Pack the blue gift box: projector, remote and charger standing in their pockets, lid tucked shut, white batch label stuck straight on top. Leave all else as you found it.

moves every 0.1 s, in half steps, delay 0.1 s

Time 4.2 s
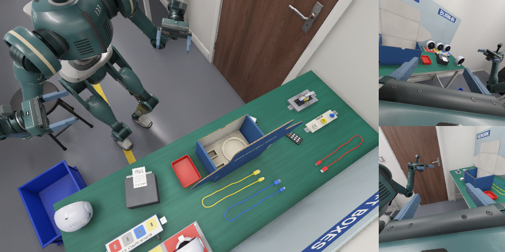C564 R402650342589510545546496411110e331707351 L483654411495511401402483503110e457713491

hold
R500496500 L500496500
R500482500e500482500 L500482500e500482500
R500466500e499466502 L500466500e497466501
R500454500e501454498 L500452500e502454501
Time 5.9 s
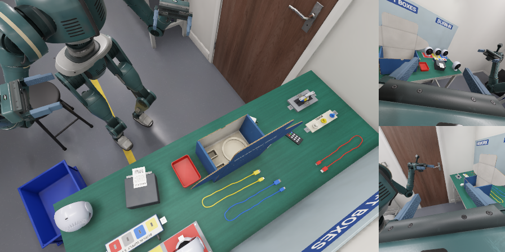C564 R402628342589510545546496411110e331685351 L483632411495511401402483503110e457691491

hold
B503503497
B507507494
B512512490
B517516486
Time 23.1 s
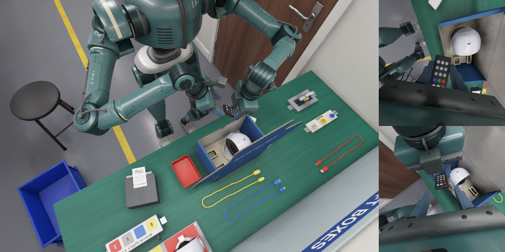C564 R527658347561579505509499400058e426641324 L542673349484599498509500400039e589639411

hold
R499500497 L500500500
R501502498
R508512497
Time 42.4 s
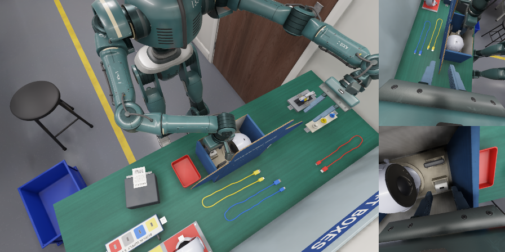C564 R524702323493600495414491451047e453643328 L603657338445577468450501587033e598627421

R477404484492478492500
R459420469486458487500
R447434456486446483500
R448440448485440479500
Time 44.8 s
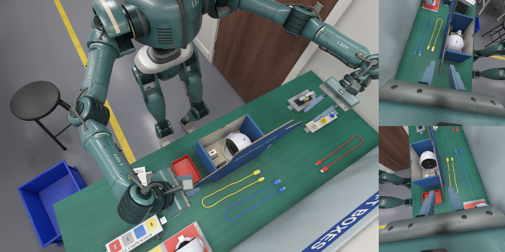C564 R502658280556576532550500413032e428631322 L603657338445577468450501587033e598628421

R526538515501502503496 L477542488500498500496
R532544518499502502496 L472548484500498500496
R529540519500500500500 L474540485500500500496
R521530513500502500496 L479528487500498500496
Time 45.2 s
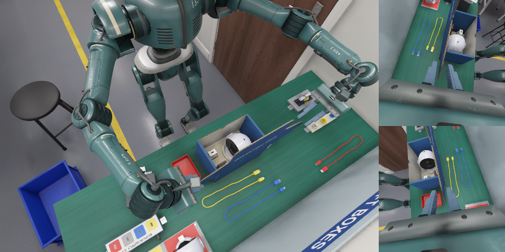C564 R507665283555577532550500413024e429634323 L598665336445577467449500586025e598632421

R508516512500508500500 L486516498500492500496
R496504514500518500496 L490506509500482500496
R489500521500534500500 L485498520500466500496
R489500532500548500496 L477498527500452500496
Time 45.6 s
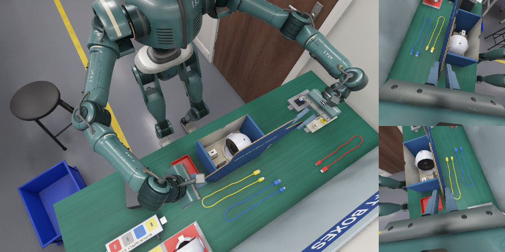C564 R509669285557577528544500410016e426637323 L595669335447577464444500583017e599635425

R489500541502556501500 L470500531500444500500
R493498547503560499497 L464500528499440502497
R497498549501560498500 L459500524499440502500
R503500549501560498497 L456500521499440502497
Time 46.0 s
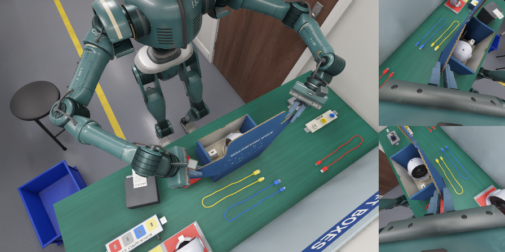C564 R507669293564577504506500400009e407639327 L590669340465577447416500555009e605636444

R510502548502560501500 L454500515499440502500
R512502542504562502500 L457498510501438503500
R517502542504562502500 L455500503501438503497
R520502539503562499497 L455500498499438502500
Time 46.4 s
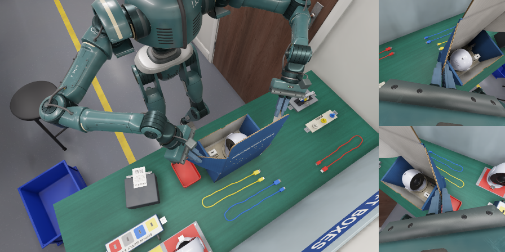C564 R508669303559577476463499407004e403638329 L580669344491577437401501514004e606635450

R525502534501562498500 L459498494499436502500
R527502529503562499500 L461500490498436504500
R530504526503560499500 L462500486499440502500
R529508523503554499500 L465504485499448502506
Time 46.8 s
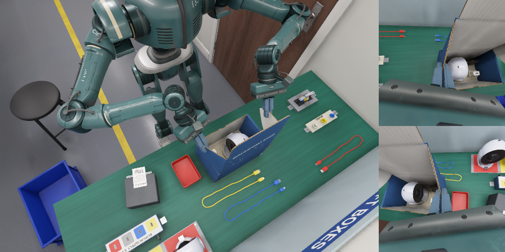C564 R514668311540577450423499436002e423641325 L570669343524577440407501463003e601638432

R517518522501538498506 L471514496497464501500
R500530522498520499500 L476526510496482498500
R490540524498508499500 L481536520497494497500
R487544521496504498500 L484542522497500497500e502516512
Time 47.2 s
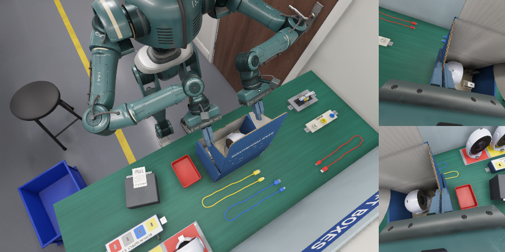C564 R517671316530574440410500456003e431645325 L564672343538574445418499443003e598642425

R486548518496502498500 L488544519497502497500
R487548514497502501500e490516504 L491546516500502496500
R490544509497502501500 L493542512500500496500
R491538505 L494536508
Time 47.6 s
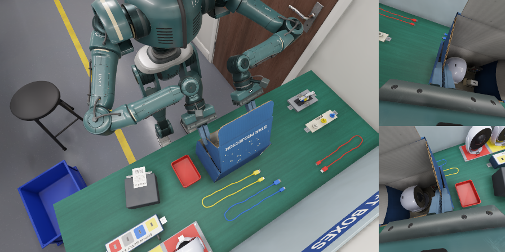C564 R515679320532570436410501456003e429649326 L562679347540570441418499443003e598646428

R495526502501500503500 L498526504503500499500
hold
hold
hold
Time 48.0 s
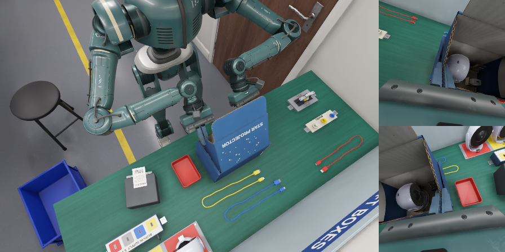C564 R515683321533569436410501456003e428650327 L561683348540569440418498443003e597647428

L501500498500500500500
hold
hold
hold
L501500498501500498519
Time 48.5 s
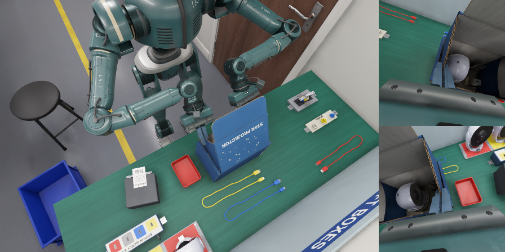C564 R515683321532569436410501456003e428650327 L561683348540569440418498443003e598647429

hold
hold
hold
L498498504503500499500
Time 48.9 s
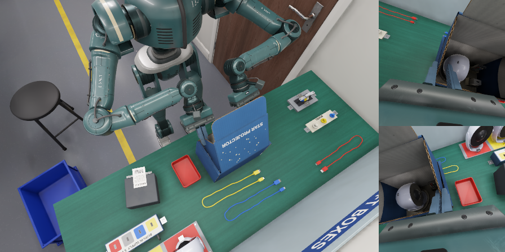C564 R515683321532570436410501456003e428650327 L561683348540569440418498443022e597647428

L493492512504500500500
L485478520503504499500
L479458530502512496500
L483446530501524494500
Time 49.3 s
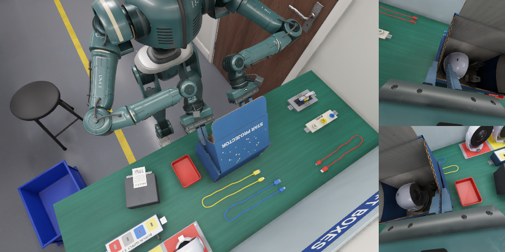C564 R515683321532570436410501456003e428650327 L559678352539570440416501446022e598645428

L491450516502542490500
L503456503502556486500
L507460499500562485500
L505460498500562485500
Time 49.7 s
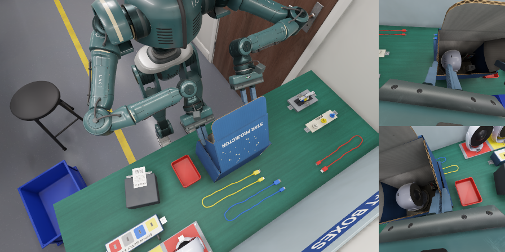C564 R515683321533570436410501456003e428650327 L558668354521567429402509480022e604637441

L505458498500562485500e518450571
L504460500503562484500e513454562
L506460502503562484500e506462553
L506462502502562486500
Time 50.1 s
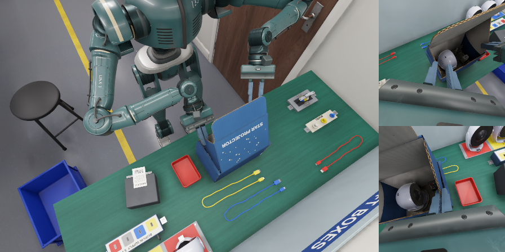C564 R515683321533570436410501456003e428650327 L559660354499567426404519519022e607630451

L506462502500562485500
L505460504500564485500
L504460506501564483500
L500456496504560484540
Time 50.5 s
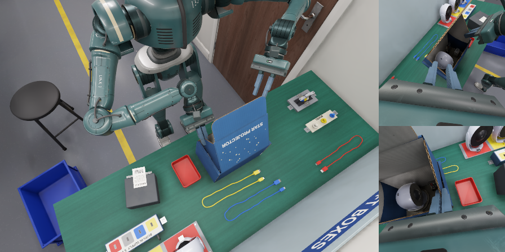C564 R515683321533570436410501456003e428650327 L560651355473569432425529559022e608625459

L490446467515550485540
L478436439523534486540
L469434415530516487540
L466444401533502490535e444434346
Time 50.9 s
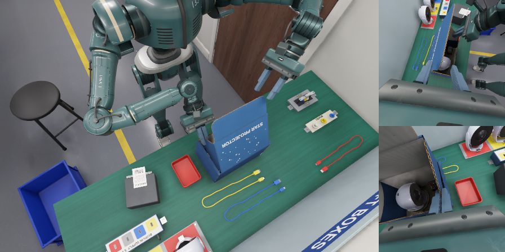C564 R515683321532570436410501456003e428650327 L557638344463581454451525584054e604616435

L468468386529496497500e425442353
L473500389523496501500e422472376
L477536412514496502500e438502411
L476556449506498502500
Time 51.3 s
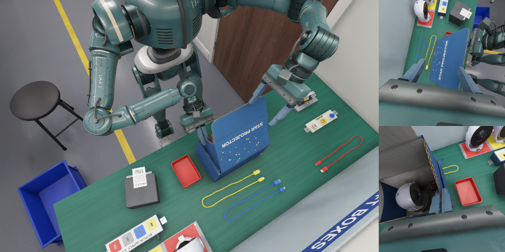C564 R515683321533570436410501456003e428650327 L550636322464588470450509586080e589609409

L476556494
L476548527
L476546540500498500500
L480550537
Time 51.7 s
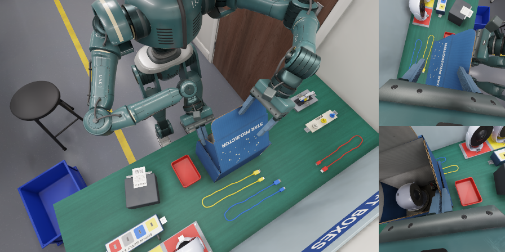C564 R515683321532570436410501456003e428651327 L544646325463588469450509586080e591614410

L486560529
L491568516
R500498496 L499572502
R500498496499502502500 L505568493500500500468
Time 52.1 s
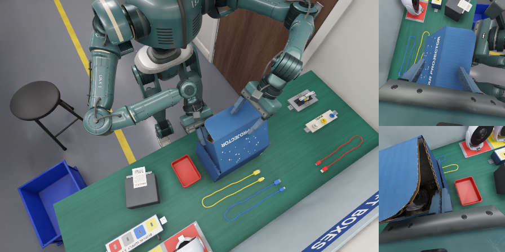C564 R514684321532570437410501456003e428651327 L542656329463588470449508586080e593618413

L508556491
L509540489
hold
L505508493
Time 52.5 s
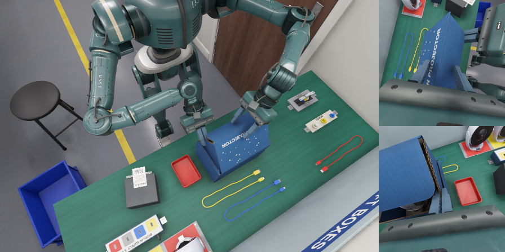C564 R514683321532570437410501456003e428650327 L543665328463588470450508586050e593624413

L503506499499500497496
hold
hold
hold
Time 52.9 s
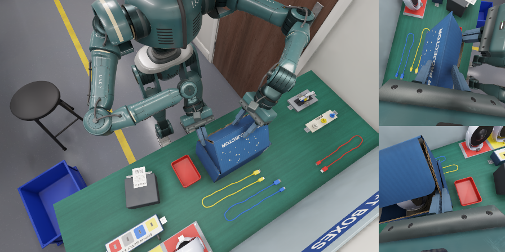C564 R514683321532570436410501456003e428650327 L543666328463588469450509586048e593623413

hold
hold
R500500500500500500500 L500500500500500500500
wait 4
R501500498500502500517
hold
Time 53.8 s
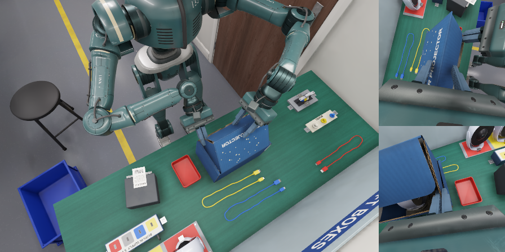C564 R514683321533570437411501455003e428650327 L543666328463588469450509586048e593623413

hold
hold
R498498504
R494490508
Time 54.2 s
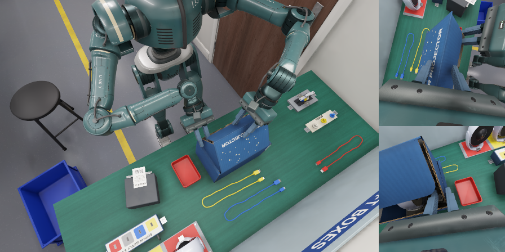C564 R514683321532570437410501456020e428650327 L543665328463588469450509586048e593623413

R490476518
R482458532e505464487
R473450534501494503500e492434479
R447460506504478506500e427428488
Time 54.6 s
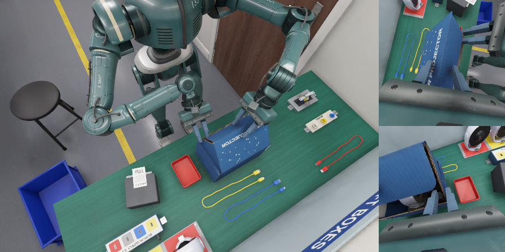C564 R512677326532570437411501455020e428643325 L543665328463588469450509586048e593623413

R425478472508464506514e358438511
R408492450512458503500
R404502444515466495500 L500502500
R399520446519496480500 L499508502495500496500
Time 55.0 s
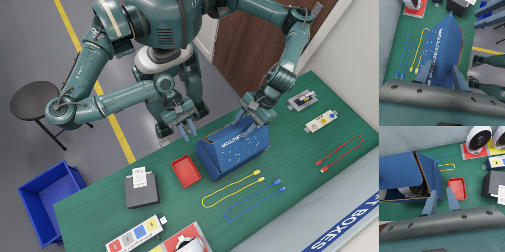C564 R498673321542575449422501437028e403634328 L543665328463588469450509586048e593624413

R397536452520528467500 L497514507490500493500
R393544461524542460500 L495526513481500488500
R391544469524544458500 L492534518474498485500
R393542476528540455500 L491540520469498480500
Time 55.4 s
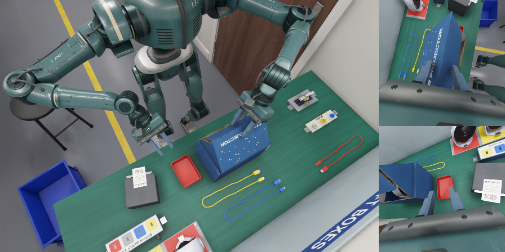C564 R473680311554570453418531452034e369626353 L542668329469586460450521584047e597625418

R403536483528530455500 L491540520471500481500
R431526488522518464500 L494532515478500486500
R458516491515510474500 L496524509484500491500
R475510494513504479500 L498518506488500493500
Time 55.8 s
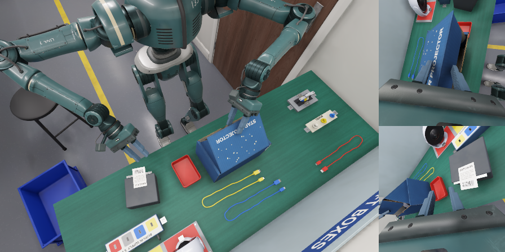C564 R455687308564562454424560475034e361618366 L540674333479580443454543578047e599628423

R474510495512504481500 L498518506491500492500
R470510494510504481500 L498518506491500492500
R471510492510504482500e508470492 L498518504490500493500
R473510493512502483500e514464482 L500518504488500493500
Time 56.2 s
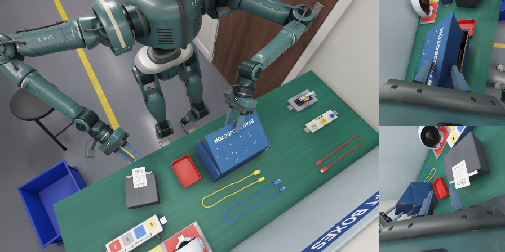C564 R449689307570557456432571482034e361615367 L539677334483576438456551574047e600629424

R478508495512502481500e515472480 L498516504488500493500
R477508497512500481500e511484485 L498516504490500493500
R477508497512500481500 L498516504490500493500
R477510497513500484500 L498516504493500495525
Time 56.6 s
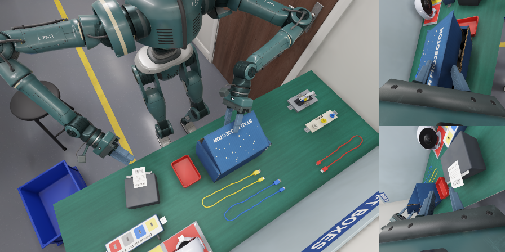C564 R444691306577550460442581490034e364609364 L538680335486571431459559569047e600633425

R479510498513500484500 L497514507506500502500
R481508498511498485500 L496512509518500510500
L493508510528500516500e498474488
R496502498 L489508515533500520500e495474485
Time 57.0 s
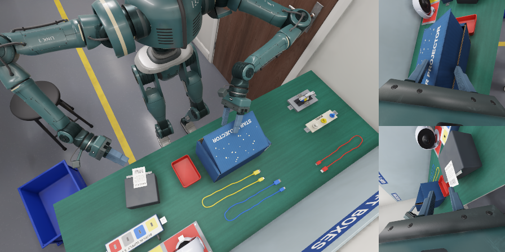C564 R439692306583544465452588497034e365610362 L538682337485573433458556571069e600634426

L488512519532500518500e497482488
L488520519524500515500
L489528515516500509500
L493532512508500506500
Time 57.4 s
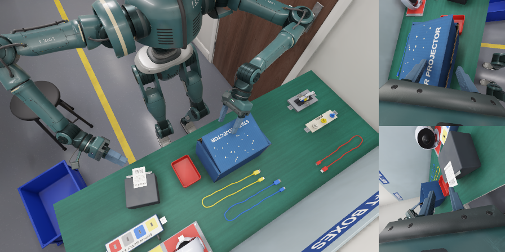C564 R439693306583543465453588497034e365610362 L536685340475583450452534581073e599631423

L496530509
L498524506
L499518502
L499514502
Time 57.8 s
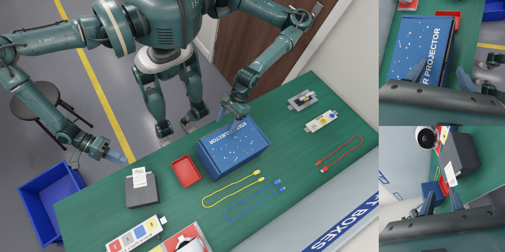C564 R439693306583543465453588497034e365610362 L535691342473584452451531582073e599634424

hold
hold
hold
R504504502500506496500 L500486500
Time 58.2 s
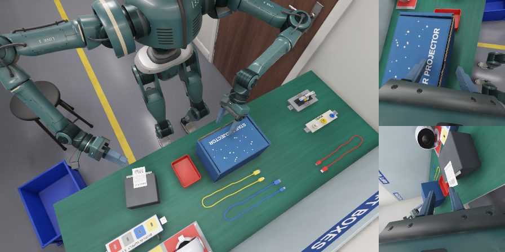C564 R439693306583543465453588497034e365610362 L535692342473584452451531582072e599634424

R506510501499514491500 L503468497500500500460
R510518502499524482500 L518446488499492506460
R513526501498532475500 L535438480500484515460
R516532504495540470500 L568446462501468529460
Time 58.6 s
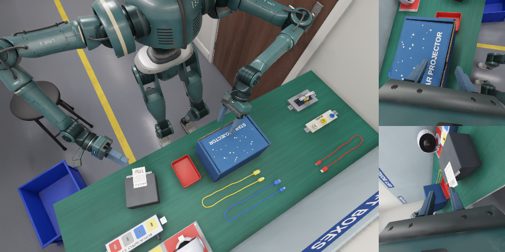C564 R440695306582537457459591501034e364614362 L536686341473583452449530581062e600632425

R514536504496546468500 L593464446500456541460e514502534
R512538503496548468500 L600476443501454544460
R511538500498546469500 L594478449501458539465
R512532492498536475500 L568484462499468528500
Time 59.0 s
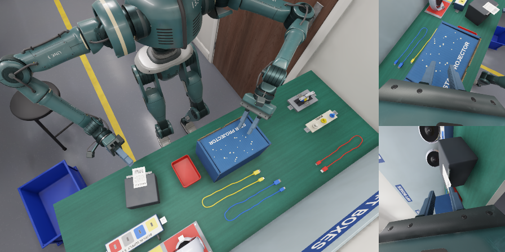C564 R444703307569515429486599507034e367634357 L556677330466575443421510560022e602632431

R518524484499526482500 L542490477499480517500
R520512478499514491500 L518494488499492508500
R518504477499506497466
R511500485 L500502500
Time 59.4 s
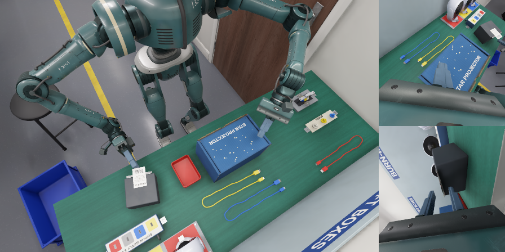C564 R447707304558507419498600508034e371643355 L564675326465571439413500549000e603633432

hold
hold
hold
hold
